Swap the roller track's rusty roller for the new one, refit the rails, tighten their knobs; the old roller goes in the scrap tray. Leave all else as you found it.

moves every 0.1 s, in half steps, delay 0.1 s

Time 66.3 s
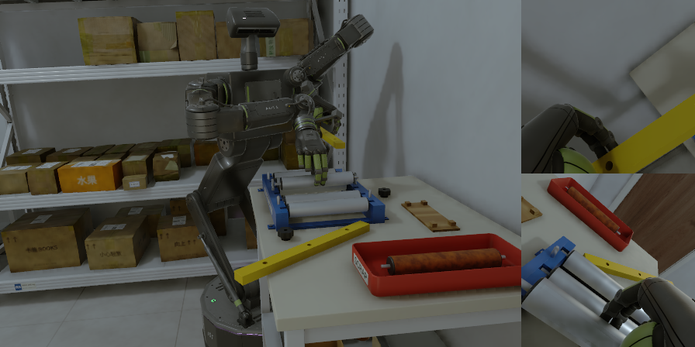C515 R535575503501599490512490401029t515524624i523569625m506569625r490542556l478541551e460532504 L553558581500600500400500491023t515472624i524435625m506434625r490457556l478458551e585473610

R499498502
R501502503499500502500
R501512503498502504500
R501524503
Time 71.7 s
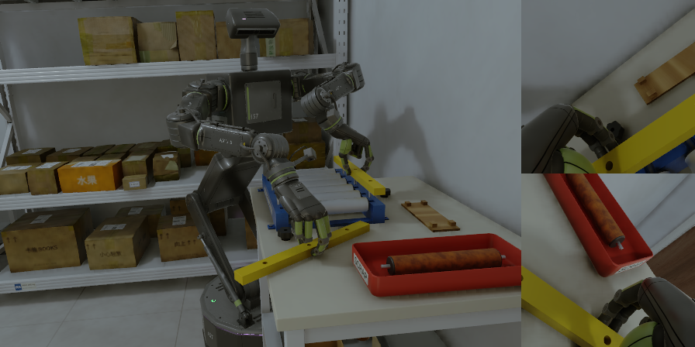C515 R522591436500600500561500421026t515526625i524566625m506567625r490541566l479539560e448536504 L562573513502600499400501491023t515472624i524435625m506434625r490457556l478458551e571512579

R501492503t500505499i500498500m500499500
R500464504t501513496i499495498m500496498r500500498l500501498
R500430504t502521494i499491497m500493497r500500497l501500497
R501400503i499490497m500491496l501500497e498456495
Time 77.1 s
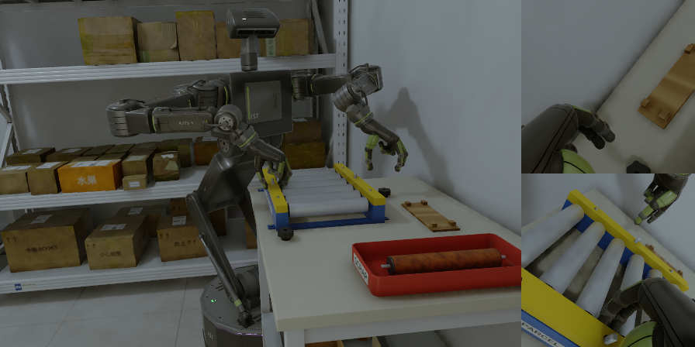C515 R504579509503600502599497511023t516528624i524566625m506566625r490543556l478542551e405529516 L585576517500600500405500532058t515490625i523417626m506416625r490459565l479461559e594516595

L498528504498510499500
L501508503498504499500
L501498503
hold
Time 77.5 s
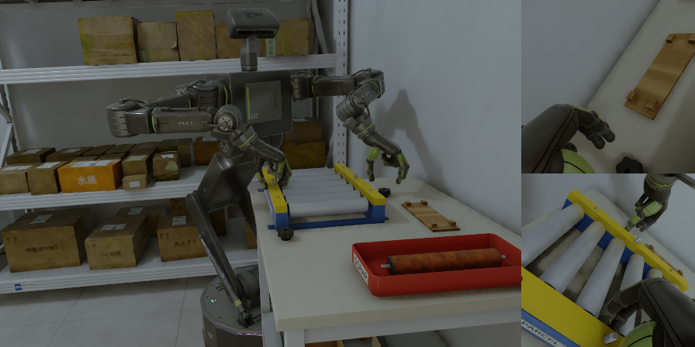C515 R504579509503600502599497511023t516528624i524566625m506566625r490543556l478542551e405529516 L585581517500600500408500539058t515490625i523417626m506416625r490460566l479461559e595518596

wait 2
Rt501509498i499495499m500495498
R501496503t499500500i500499500m500499500
Rt500498500i500502500m500502500
R501490503t500496500i500504500m500504500
R500464500499502502500t500490500i500511500m500511500r500499502l500499501
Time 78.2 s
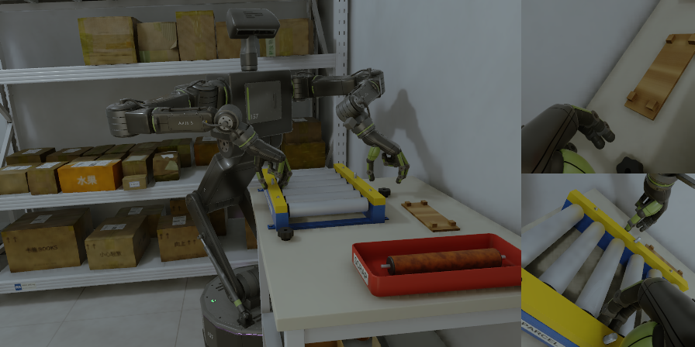C515 R504578509503600502599497511028t515525624i524568625m506568625r490543556l478542551e405529516 L585581517500600500408500539058t515490625i523417626m506416625r490460566l479461559e595518596

R503438490499504502500t500484500i500516500m500516500r500496504l501497503
R507444454499504502500t500487500i500512500m500512500r500499505l500499504e515482488
R511468416499504502500t500493500r500499503l500499503e530492481
R513486394r500501504l500501504
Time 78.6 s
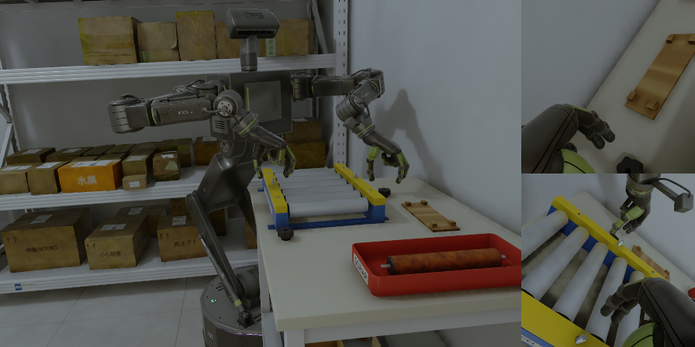C515 R506568499502600501600498508057t515511624i524583625m506583625r490541560l478540555e408526513 L585581517500600500408500539058t515490625i523417626m506416625r490460566l479461559e594518596

R514496393l501499504
R512498392499502502500r500501503l501499504
R512496392r500500502
R513496394497502501500
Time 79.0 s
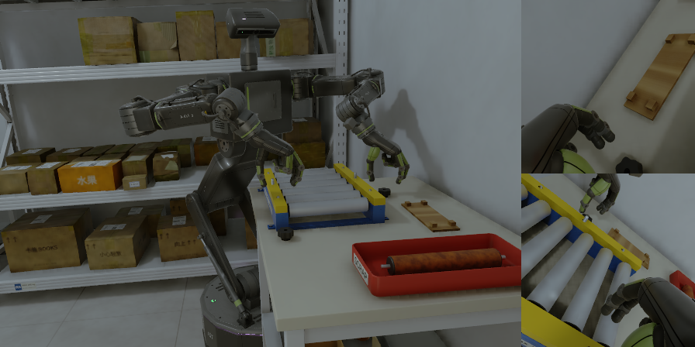C515 R509568474501600502600499507058t515510624i524583625m506583625r490542564l479539559e420528508 L585581517500600500408500539058t515490625i523417626m506416625r490460566l479461559e595518596

R514502397497502501500r500499501
R509522415497504501500r500499501
R506542440496506503500e547508492
R502556470r500499501e526514497
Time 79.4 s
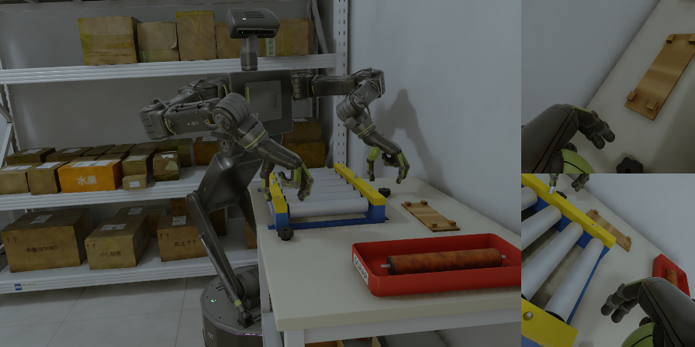C515 R511573456501600501600499505058t515510624i524583625m506583625r490541565l479539559e434530504 L585581517500600500408500539058t515490625i523417626m506416625r490460566l479461559e595518596

R502554492497504501500
R499534502
hold
hold
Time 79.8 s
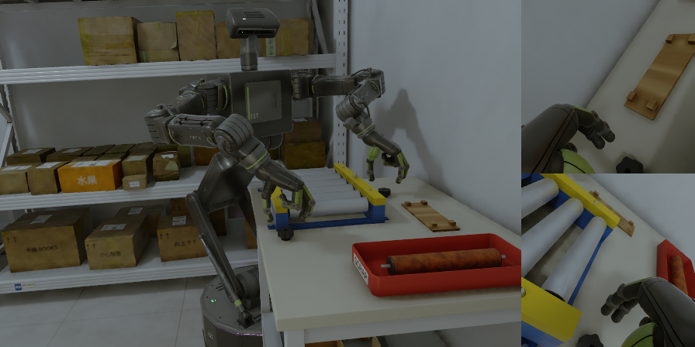C515 R511581454500600500600500503058t515510624i524583625m506583625r490540566l479539559e435533504 L585581517500600500408500539058t515490625i523417626m506416625r490460566l479461559e595518596

hold
R499512502t500505500i500495500m500495500 L500514500t500495500i500505500m500505500
R497528501 L498528499
R499534502t500505500i500495500m500495500 L498534499m500505500
R501528503t500504500i500495500m500495500 L499530502t500496500i500505500m500505500
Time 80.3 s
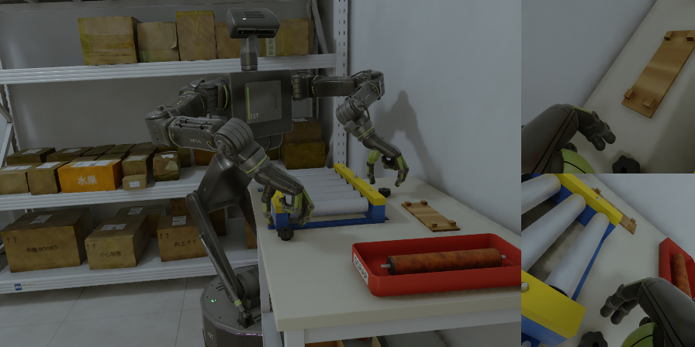C515 R511585454500600500600500503050t515514624i524579625m506579625r490540566l479539559e435535505 L584585517500600500408500539050t515486625i523421626m506421626r490460566l479461559e594521595

R501522503t500504500i500495500m500495500 L501522503t500496500i500505500m500505500
R499514502t500504500i500495500m500495500 L501514503t500496500i500506500m500505500
Rt500504500i500495500m500495500 L501506503t500496500i500506500m500505500
Rt500504500i500495500m500495500 Lt500495500i500506500m500505500
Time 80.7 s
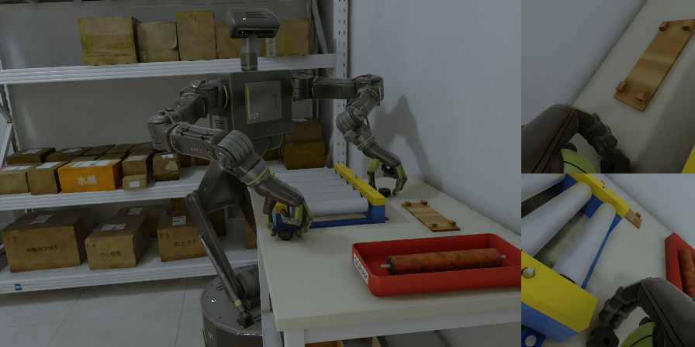C515 R511590454500600501600500503039t515519624i524573625m506573625r490540566l479539559e436537505 L584590517500600500408500539040t515482625i523427626m506426626r490460566l479461559e594523595

Rt500504500i500495500m500495500 Lt500495500i500506500m500506500
R501496503499500502500t500504500i500495500m500495500 L500498504t500495500i500506500m500506500
Rt500501500i500495500m500495500 Lt500499500i500501500m500506500
R500492504t500499500i499497500m500501500 L501492503500498500500t500495499i500503499m500502499
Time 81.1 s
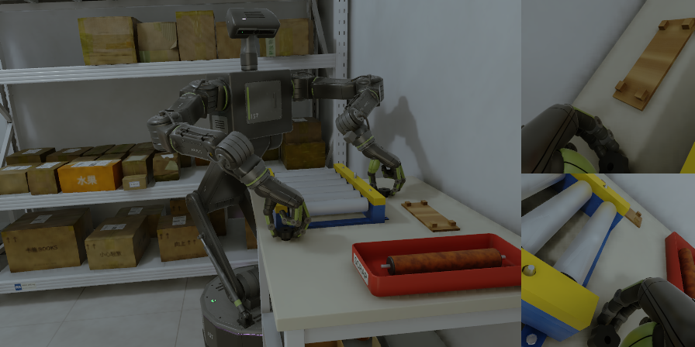C515 R511590454500600500600500503031t515521625i524567626m506568626r490540566l479539559e436537505 L584590517500600500408500539031t515478625i524433626m506433626r490460566l479461559e594523595

R500468504500494500500t500509499i499497499m500497499r500500499 L499466502500494500500t501487497i499506498m500504498r500500498l500499498
R501438503500486500500t501518496i499495498m500494497r500500497l500500498 L499432502499488502500t501479495i499509498m500507497r500500497l501500497
R500414504500480500500t502523494i499492497m500491496l501500497 L496406503499482502500t501481495i499509498m500508497l501500497e489452490
R501402512500476500500i499491497m499490496r500500497e522456491 L490396502500476500500t501481495i499510497m500509496r500500497l501500497e478446482
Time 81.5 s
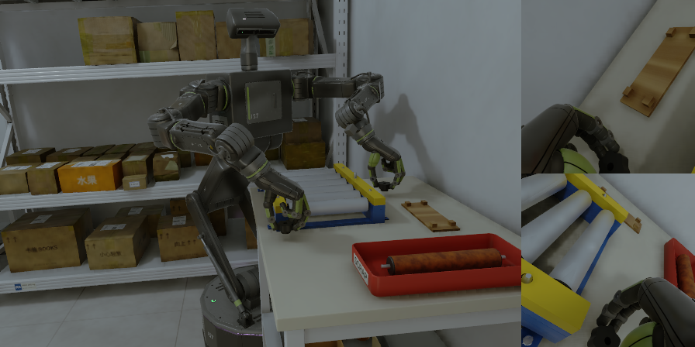C515 R511581454500600500600500510029t515523624i524566625m506567625r490540564l479539558e437533504 L584581517500600500406500533028t515476624i524433626m506433625r490460564l479461557e593517595

R499408533500472500500i498489497m499489496r500500497l501501497 L467412499500470500500t501480495i498511497m500510496r500500497e463458468
R495426558500472500500r500500497 L441438493500466500500l500500498
R490460582500474500500r500500497l500500498 L419470488500464500500t502479494i498511497r500500497l500500498
R489482597500478500500r500500497l500500498 L408492487500462500500l500500498
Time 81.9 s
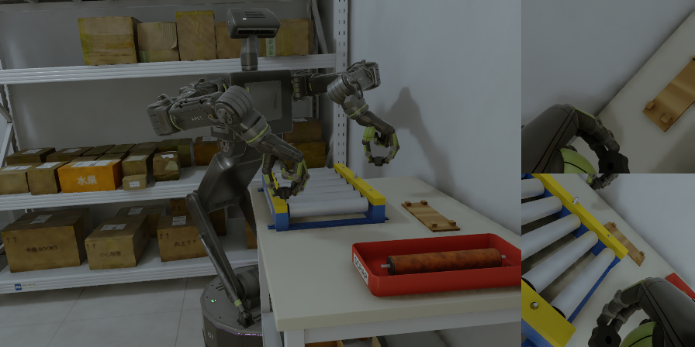C515 R510564462500600500596500530028t515524624i523566625m506567625r490540561l479540555e433527504 L575564515500600500401500511028t515476624i524434626m507433625r490460561l479461555e582511586

R490496605502480501500 L430512492500468500500
R491498607503480499500 L462524496500476500500r500499498l500499498
R493500608503480499500t501520495r499501498l500501498e454502515 L488518501500486500500
R493500608502480501500e459498515
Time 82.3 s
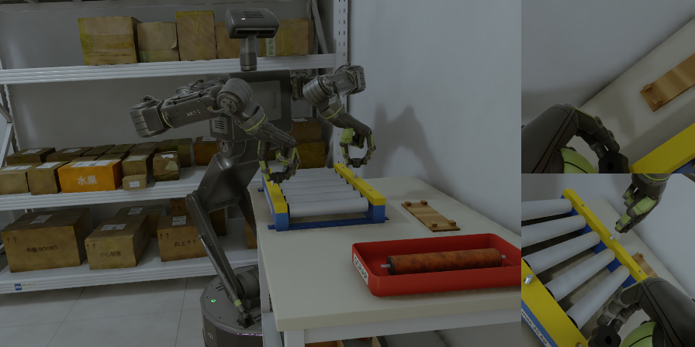C515 R507563484500600500590500544028t515524624i523566625m506567625r491540558l479540553e422528507 L562567513500600500401500489028t515476624i524434626m507433625r490459558l479460552e572515579

R492498606500482500500e467496512 Lr500499498l500499499
R492502601500482500500r500502499l500501499
R493514572502480501500
R497520541503482499500 Lr499498499l500499500
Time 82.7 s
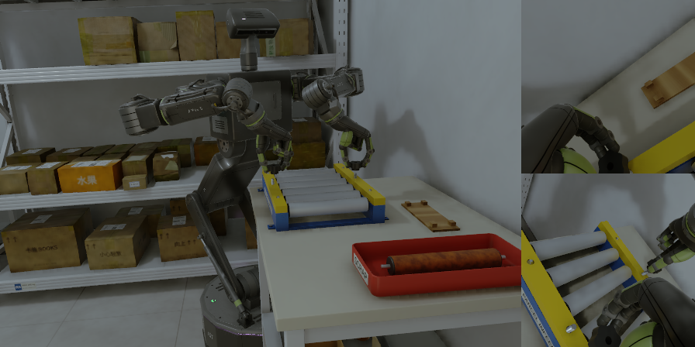C515 R505564506500600499582501557028t515524624i523566625m506567625r490542556l478541551e416528509 L562568513500600500401500488028t515476624i524434626m507433625r490458556l478459551e572515579

R500516518503490499500
hold
hold
hold
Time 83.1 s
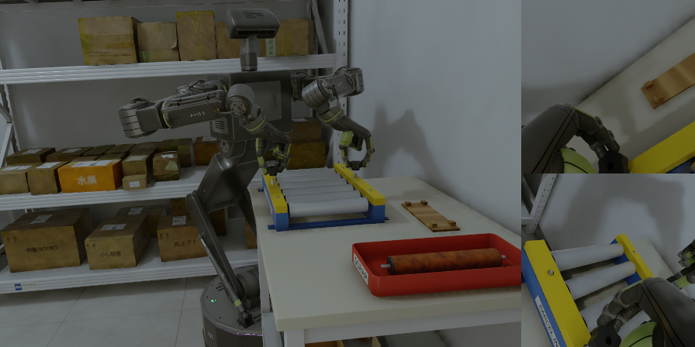C515 R505567509500600500579500562028t515524624i523566625m506567625r490542556l478541551e416529509 L562568513500600500401500488028t515476624i524434626m507433625r490457556l478458551e572515579

R498500504 L500500504498500499500
R496504503499498502500 L501504503496500498500
R496510503 L501510503
R498516504 L501512503
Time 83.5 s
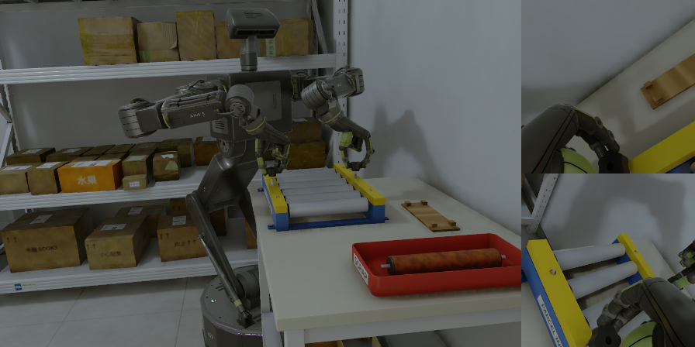C515 R504568509499600500578500563028t515524624i523566625m506567625r490542556l478541551e416529510 L562569513501600499401501488028t515476624i524434626m507433625r490457556l478458551e572515579

R500516504 L501512503e494502495
R501512503500504500500 L498512504500502500500
R501510503500516500500 L498510504498514499500
R501508503500530500500 L501508503498528499500
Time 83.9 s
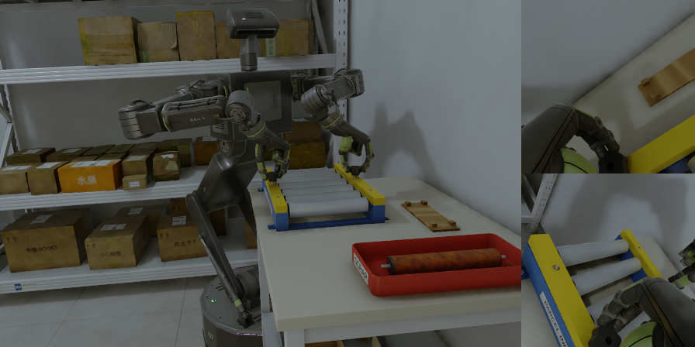C515 R504572509499600500581500558028t515524624i523566625m506567625r490542556l478541551e415530510 L562572513502600498400501492028t515476624i524434626m507433625r490457556l478458551e573516579

R500502504500536500500 L501504503500536500500
R500498504500534500500 L501498503500536500500
R499498502500520500500 L501498503500522500500
R499498502500508500500
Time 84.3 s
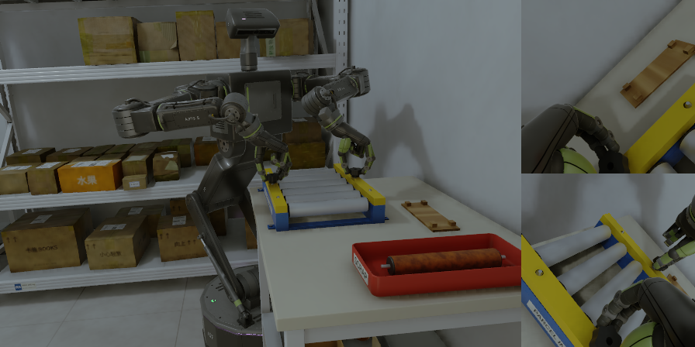C515 R504573509499600501592500539028t513524624i523565625m506567625r490542556l478541551e410529512 L562573513501600498401501515028t516476624i524433626m507433625r490457556l478458551e578515582

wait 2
R501498503t503516496i499493498m500492497 Lt501484496i499509498m499507498
R503498504t501505499i500498499m500497499 L504498502t500495499i500503499m500502499
R513498506498500499500t500499500i500501500m500501500 L513498500502500501500t500501500i500499500m500499500
R523496512t500497500i500503500m500503500 L523498503504500502500t500503500i500497500m501497500
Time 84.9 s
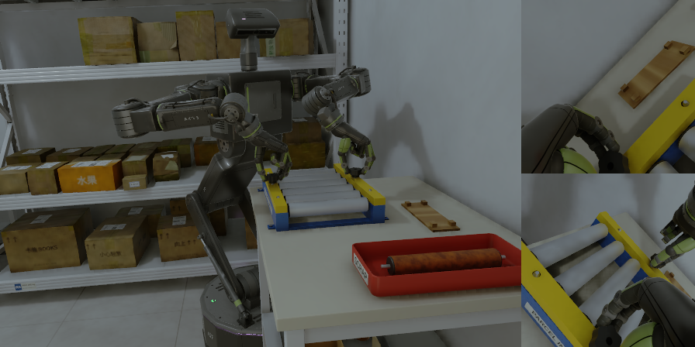C515 R505573509499600501592500538029t513522624i523566625m506567625r490542556l478541551e411530512 L563573513501600498401501515029t516478625i524434625m506434625r490457556l478458551e579515583

R529496530498498499500t500497499i500506500m500506500 L537498516502498501500t500503499i500494500m500494500
R532498547501494498500t501490499i500518500m500516500r500500503l500500503 L549498527502496501500t500511499i500483500m500483500r500502504l501502504e529490522
R539498547501494498500t504495499r500499504l500499503 L555498523500494500500t498507499r500501503l500501503e526490520
R547498535501494498500t504501500i500511500r500498507l501498506 L556498508498492499500t498501500r500502506l501502506e516500513
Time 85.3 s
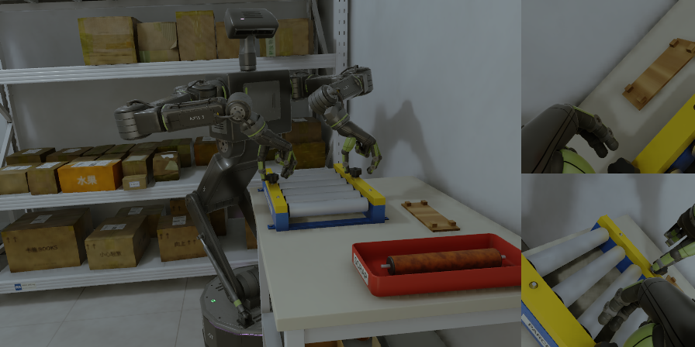C515 R509573515499600500592500540059t514504624i523577625m506578625r490542558l478541552e416531510 L569573516500600500401499514060t516497624i524422626m506422625r490458558l478459553e584514586

R547498505498494499500t500504500l500499504 L546500485498492499500t500496500l500501503
R540498482500494500500t498504500r500499505 L529500465500494500500t503495500r500500504l500500503
R521500463500494500500t495504500r500500502l500500502 L499498457501494498500t506494500r500500502l500500502
R499500457499494497500t494501500r500500502 L475498461501494498500t510496501r500500502
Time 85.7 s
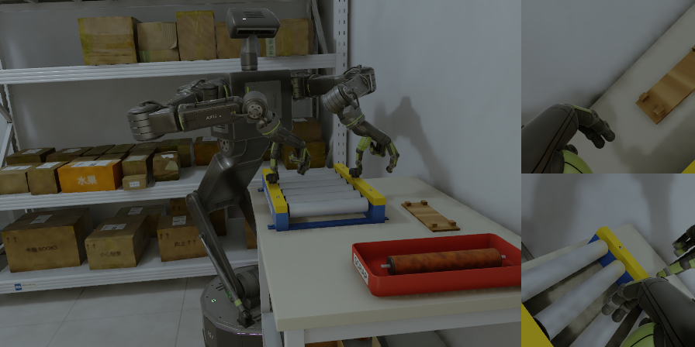C515 R519572516499600500590501544060t520509624i523584625m506584625r490540565l478540557e424532507 L578573513500600500400499510062t507493623i524416625m506416625r490459563l478460557e581515584

R474500462498494499500t493498500 L457500478500494500500t511501501r500500502e461520471
R458500477500494500500t494494500l501500501e471490508 L449500499498494499500t508506501r500500502l501500501e478522482
R451500500500494500500t498490500 L453502523498494499500t503509501l501500501e494510495
R455500522500494500500t502489501 L468500542500494500500t498510500r500501501e512496508
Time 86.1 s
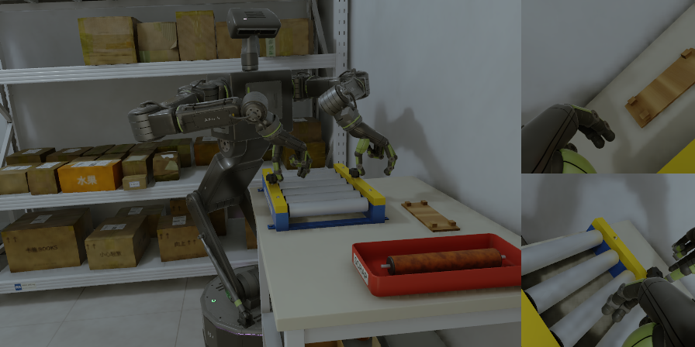C515 R514573509500600500588500547054t509515624i523584625m506584625r490540566l479540559e419530508 L570573508500600500400500505055t522486624i524416625m506416625r490459565l478461559e576518581

R471498544500494500500t507491501 L494498551500494500500t495509500e527494518
R494498553500494500500t510497501 L518498549500496500500t493506500e535498524
R520498546500494500500t510502501 L538498532500496500500t492501500e527498518
R538500532502496501500t508506501 L547500513502494501500t491495500e516500513
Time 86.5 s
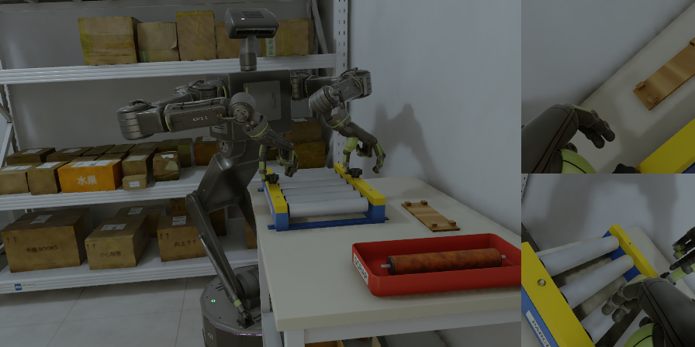C515 R508573516500600499586500551069t513500624i523584625m506584625r490540566l479540559e416530509 L569573517500600500400500502070t520501624i524416625m506416625r490460566l479461559e583517585

R544498511502496501500t503508500 L544500488500494500500t494491500e497502496
R542498488500494500500t500509500 L533500470500494500500t499489500e480500486
R525498468498494499500t496507500 L509500460500494500500t505490501
R506500458498494499500t494503500 L485498459498492499500t510494501
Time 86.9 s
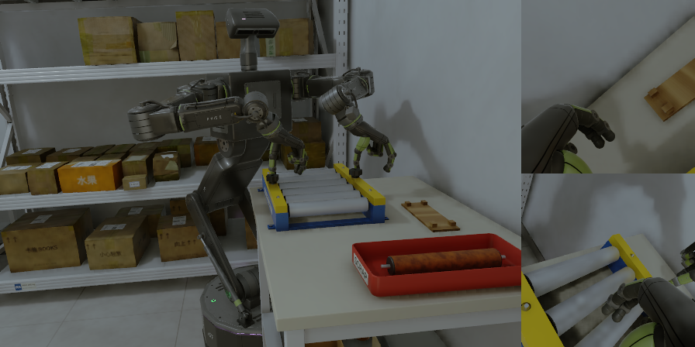C515 R517573518499600500584500554059t523510624i523584625m506584625r490540566l479540559e425531507 L577573514500600500400500498061t505492623i524416625m506416625r490460566l479461559e580517584

R481500461500494500500t492499500 L462500474t511499501
R461500471500494500500t492494500 L450500493500494500500t510505501
R450502493500494500500t495489500 L451502518500494500500t505511501
R450502515500494500500t500486500 L459500537501496498500t500514501
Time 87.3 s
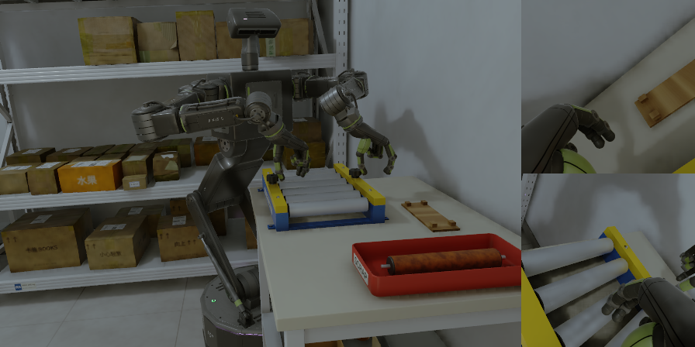C515 R514573510500600500582500557051t510518624i523584625m506584625r490540566l479540559e421531508 L572573509499600500400499493050t522480624i524416625m506416625r490460566l479461559e575518580

R462500539500494500500t506487501 L482500549501496498500t494514500
R485498553500494500500t510493501 L508500551500494500500t492510500e530490520
R512498551t511500501 L534500539t491504500
R532498538502496501500t509505501 L548498520502496501500t490498500
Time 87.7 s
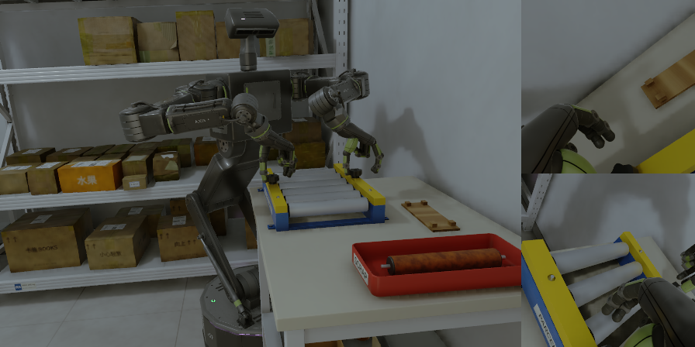C515 R507573516500600499579500561070t512499624i523584625m506584625r490540566l479540559e418532509 L568573517500600499401500490070t522501624i524416625m506416625r490460566l479461559e580516584

R544498515502494501500t505508501 L547500495502494501500t491492500
R542498492500494500500t500508500 L539500472500492500500t497489500
R528500471498494499500t496507500 L513500462500492500500t504490501
R510500458498494499500t493504500e516496495 L489500459t510493501
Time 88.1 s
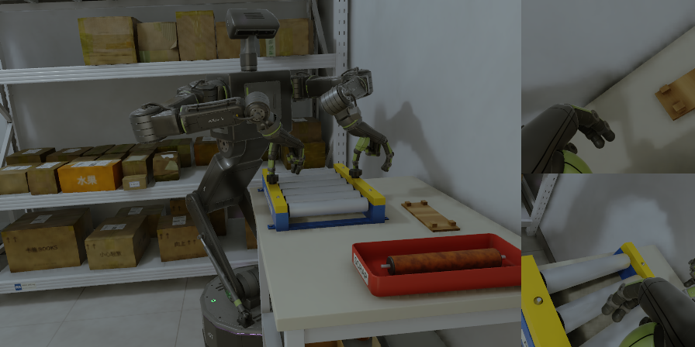C515 R516573519499600500577500564060t524509624i523584625m506584625r490540566l479540559e426533506 L577573516500600500401500486063t503494623i524416625m506416625r490460566l479461559e579517583

R485500459500494500500t491499500 L464500469498494499500t512498501
R465502467500494500500t492494500 L452502485498494499500t512505501
R451502486500494500500t495490500 L448502510500494500500t508511501
R448500510500494500500t500488500 L454502533501494498500t502516501
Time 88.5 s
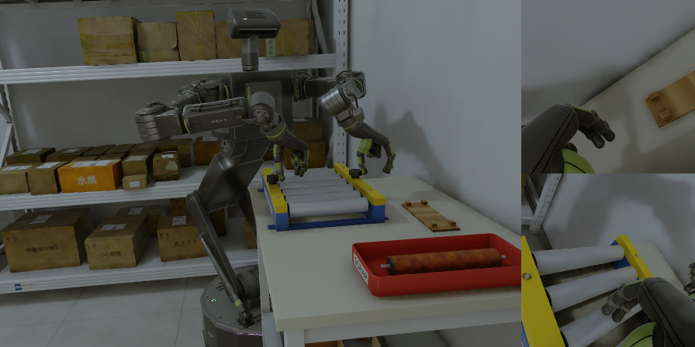C515 R514573511500600500574500567052t510517624i523584625m506584625r490540566l479540559e424532507 L572573510500600500402499481048t521479623i524416625m506416625r490460566l479461559e572518578

R458498535500494500500t505489500 L476500548501496498500t495516501
R477498551500494500500t509494500 L500500554500496500500t493512500e533492519
R505498552t511500501 L528498543500496500500t492505500e532484521
R529498544502496501500t509504501 L545498522502494501500t491498500e521482517
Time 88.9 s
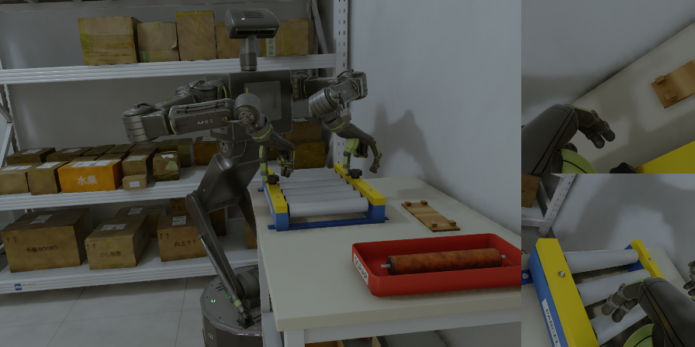C515 R506573517500600499571500570068t512501624i523584625m506584625r490540566l479540559e419532509 L568574518500600500403500478070t523501624i524416625m506416625r490460566l479461559e578516582

R543498522502494501500t504506501 L550500498502494501500t490494500e502490501
R544500497500494500500t500508500 L543500477500494500500t496490500
R533500474500494500500t496507500 L521500463498492499500t504490501
R515502461500494500500 L497500458498492499500t511492501
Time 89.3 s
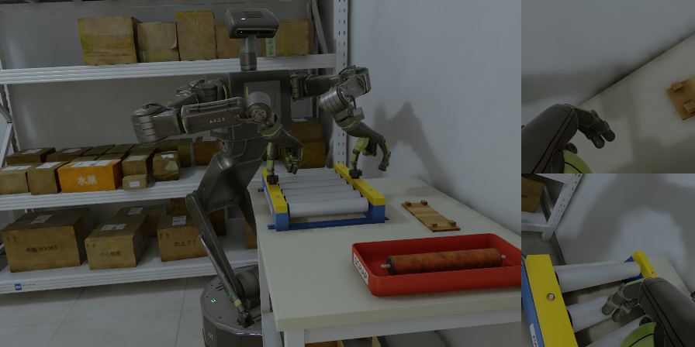C515 R515573520499600500569500573060t523509624i523584625m506584625r490540566l479540559e428533506 L576573518500600500403500474063t502494623i524416625m506416625r490460566l479461559e577516582

R490502457501494498500t492499500 L469500464500494500500t512499501
R470502462499494497500t492495500 L452502480500494500500t512505501
R451502482500494500500t495491500 L446502504500494500500t508511501
R446500504500494500500t499489500 L451502527500496500500t502515501
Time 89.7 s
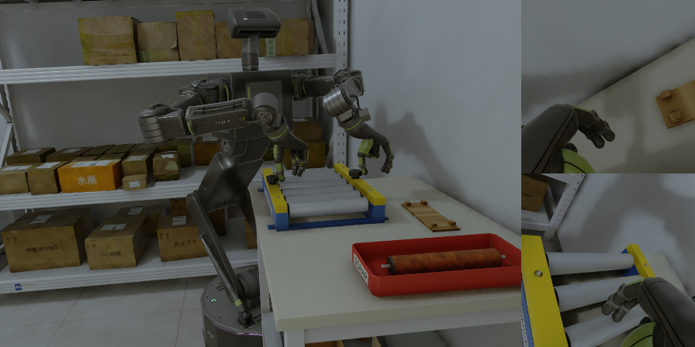C515 R514574512500600500566500576053t511516624i523584625m506584625r490540566l479540559e426533506 L572574511500600500405500469050t521481624i524416625m506416625r490460566l479461559e570517577

R456498529499494502500t505490501 L470500546500496500500t496514501
R473498549499496502500t510494501 L496498556500494500500t494511500
R495496563500496500500t511501501e492496503 L525498557t489504500
R518498563502494501500t509506501e509498496 L545500545500496500500t491497500e540482527
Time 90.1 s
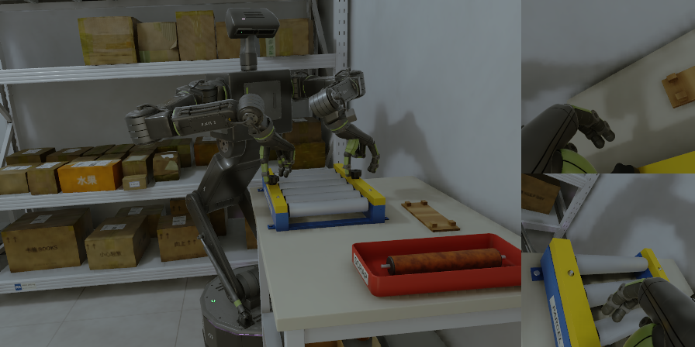C515 R505574517500600499563500578070t512499624i523584625m506584625r490540566l479540559e420532508 L567574519500600500406500466070t522501624i524416625m506416625r490460566l479461559e577517581

R544498538502494501500t505508501 L559500512503494499500t491493500e511472510
R555498507500496500500t500506500 L555498479502494501500t496493500
R536500496500498500500t497504500 L530498477t499493500
Lt502495500
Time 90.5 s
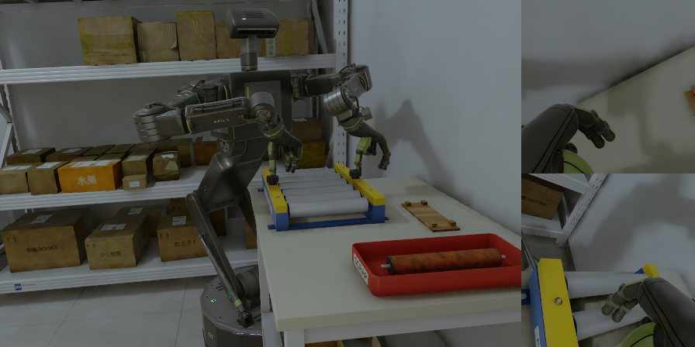C515 R515574523500600500560500580061t518508625i523584625m506584625r490540566l479540559e429533505 L579574520499600500407500462064t512495624i524416625m506416625r490460566l479461559e578514582

R498496504
hold
hold
hold
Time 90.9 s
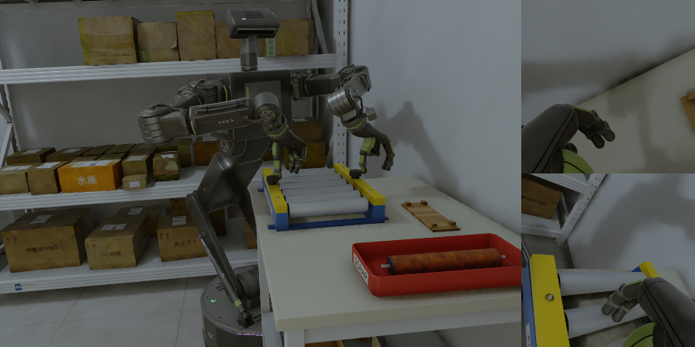C515 R515574523500600500560500580060t515509624i523584625m506584625r490540566l479540559e429533505 L578574520500600500407500463060t514491624i524416625m506416625r490460566l479461559e578514582

R502500501 L504500502
L502500501
hold
R501498503
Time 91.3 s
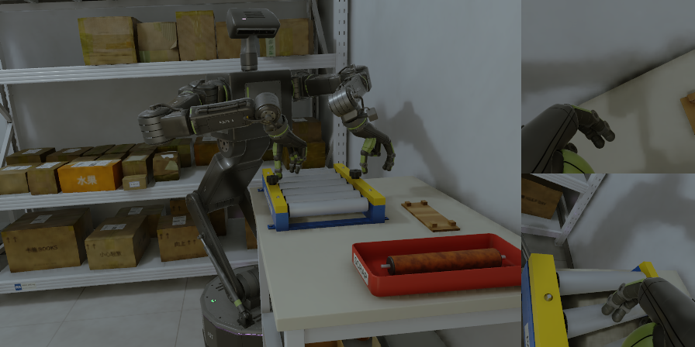C515 R515574523500600500560500580060t515509624i523584625m506584625r490540566l479540559e430533505 L579574520500600500407500463060t514491624i524416625m506416625r490460566l479461559e578514582

hold
hold
R501498476 L488498479e471516481
R500496451 L476498459e446526466
R490496448 L463500461
